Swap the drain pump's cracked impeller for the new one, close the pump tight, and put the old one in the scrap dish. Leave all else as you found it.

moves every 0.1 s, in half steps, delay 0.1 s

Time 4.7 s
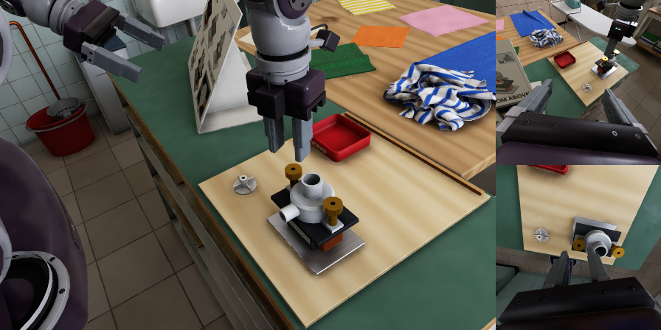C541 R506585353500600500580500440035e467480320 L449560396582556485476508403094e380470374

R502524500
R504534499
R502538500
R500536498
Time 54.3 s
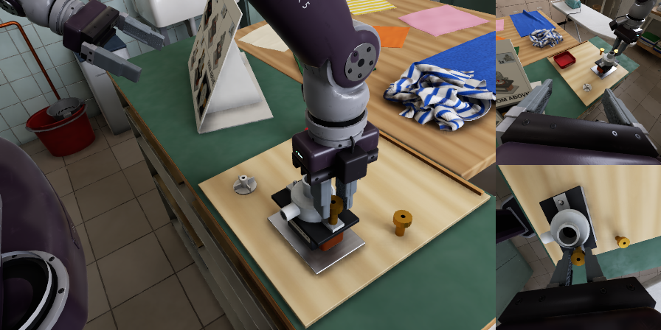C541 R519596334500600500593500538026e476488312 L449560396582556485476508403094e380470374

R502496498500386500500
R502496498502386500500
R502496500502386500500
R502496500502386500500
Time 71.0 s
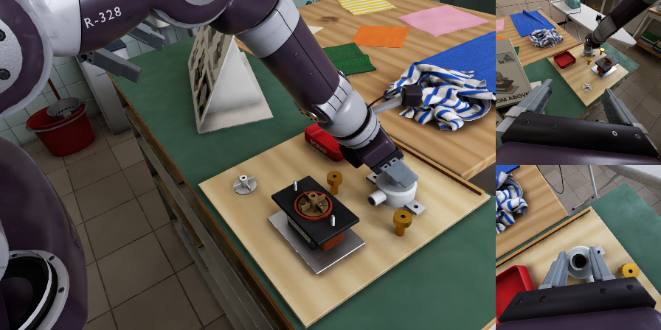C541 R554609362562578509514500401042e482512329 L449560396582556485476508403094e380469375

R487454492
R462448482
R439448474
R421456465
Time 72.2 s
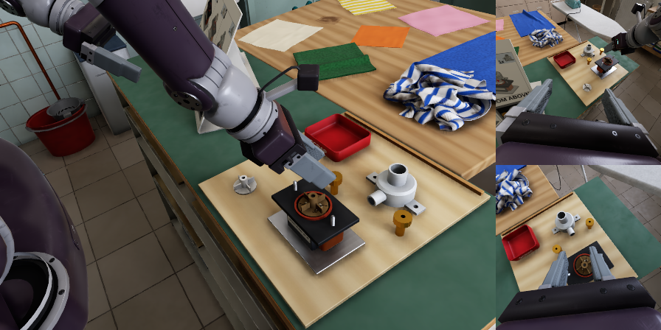C541 R515588346562578509515500401042e454485313 L449560396582556485476508403094e380470374

R493514495
R500510500
R500506500500500502500
R498502498
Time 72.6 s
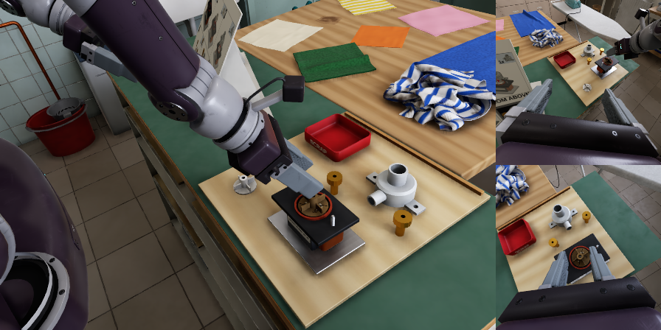C541 R512591344562578509514500401042e452486313 L449560396582556485476508403094e380470374

hold
hold
hold
R510516500
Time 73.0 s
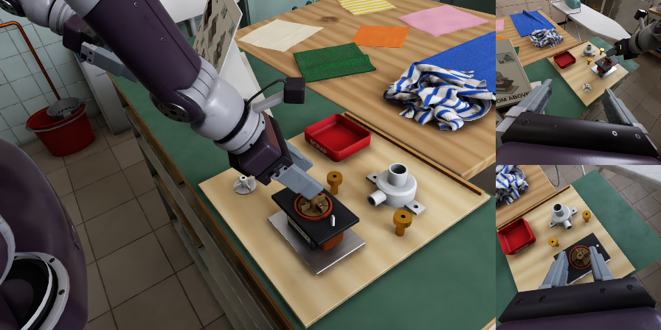C541 R512591344561579509515500401042e453486313 L449560396582556485476508403094e380470374

R520532501
R518536501
R506528501
R498518498
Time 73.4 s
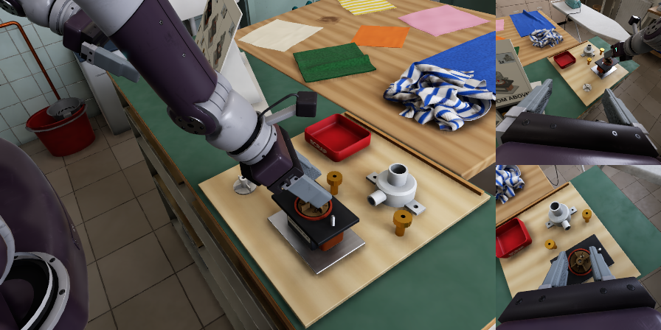C541 R515597344561579509514500401042e456491315 L449560396582556485476508403094e380470374

R498510498
hold
hold
hold
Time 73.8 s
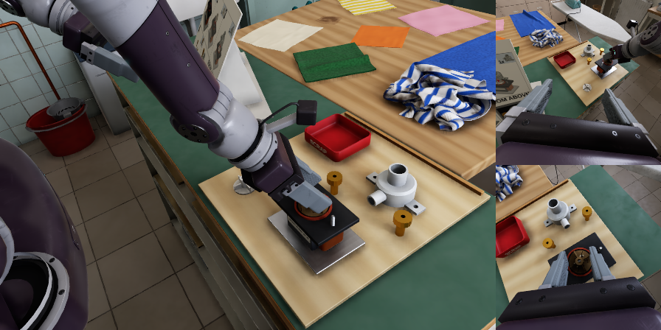C541 R516599344561579509515500401042e457493316 L449560396582556485476508403094e380470374

R498498498500500500460
R498498498500500500460
R498498498500500500473
hold
R500494498
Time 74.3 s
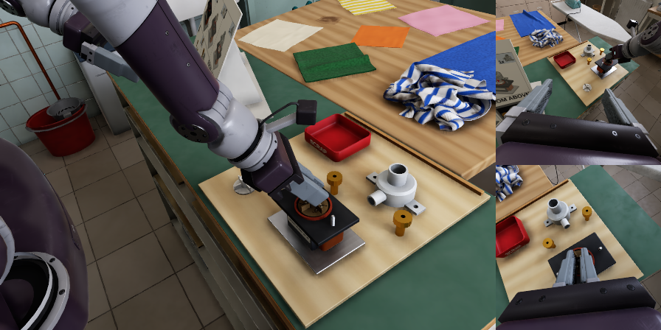C541 R515599344561579509515500401013e457493316 L449560396582556485476508403094e380470374

R500484500
R500474500
R498464498e485478484 Le500498500
R497466519
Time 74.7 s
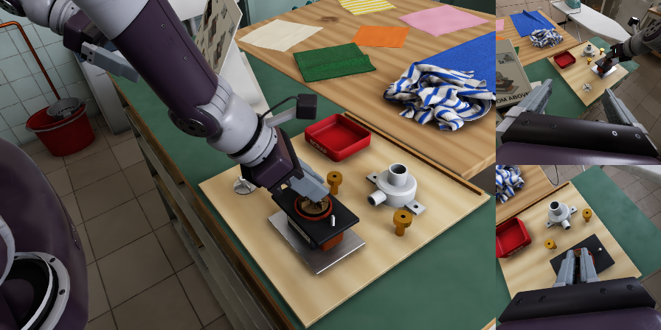C541 R516597345561579509515500401013e456491315 L449560396582556485476508403094e380470374

R493480558
R491498591
R490508609
R489516613
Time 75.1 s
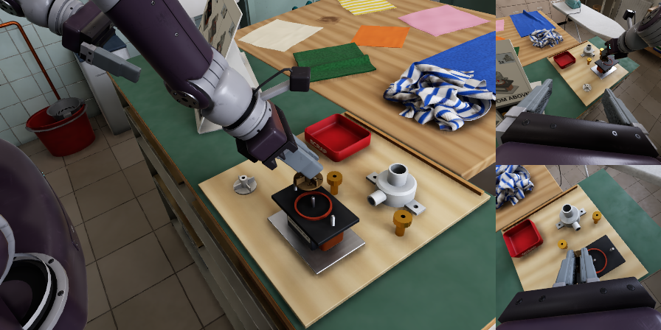C541 R515592352561579509514500401013e455489321 L449560395582556485477508403094e380470374

R488526611
R487538606
R488550599
R491562579
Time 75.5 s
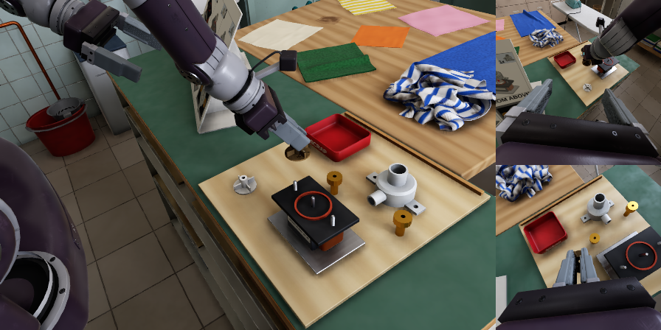C541 R512599378561579508514499401013e457497337 L449560396582556485477508403094e380469374

R494568552502498498500
R496560525
R499542508
R500524498
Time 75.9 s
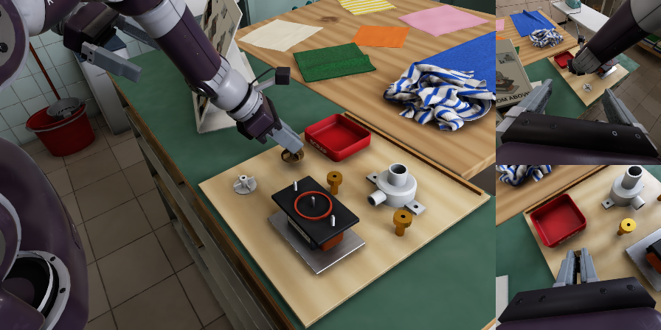C541 R511612391561579508514499401013e457511348 L449560396582556485477508403094e380469374

R499512496
R500504498
hold
hold
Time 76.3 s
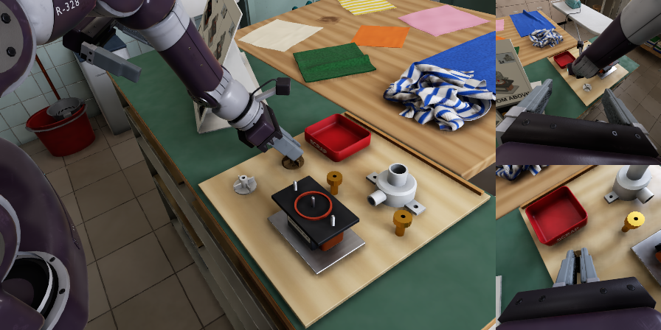C541 R511616391561579509515500401013e458514349 L449560396582556485476508403094e380469374

hold
hold
R501500496
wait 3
R502500498500500500517
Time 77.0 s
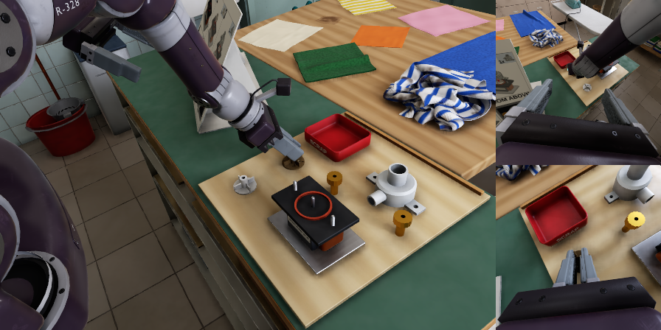C541 R511616391561579509515500401013e458514349 L449560396582556485476508403094e380469374

hold
R500498498
hold
R498488498
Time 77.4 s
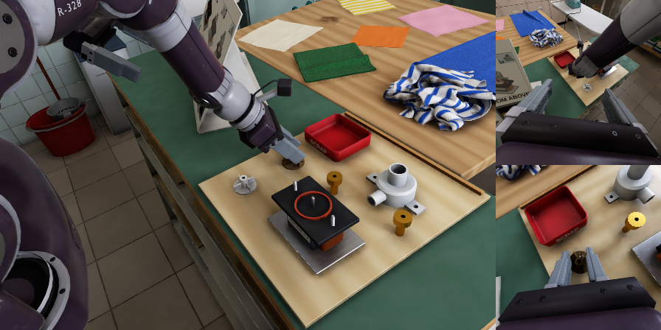C541 R511616391561579509515500401030e458515349 L449560396582556485476508403094e380470374

R500474498
R486464490500494500500
R464462478500484502500
R442466467499476504500
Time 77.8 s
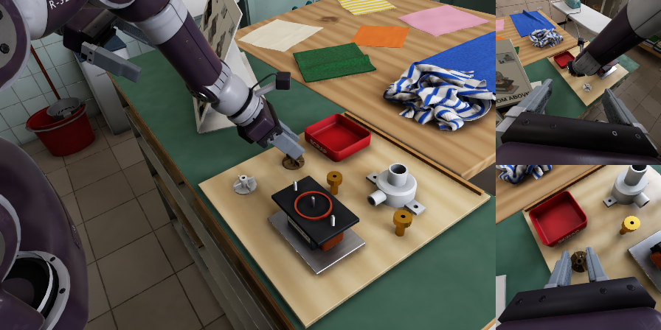C541 R510612390561579510516500401030e457511347 L449560396582556485476508403094e380469374

R430472459499470504500
R424480458498466502500
R422486456498466502500
R426490460500468502500
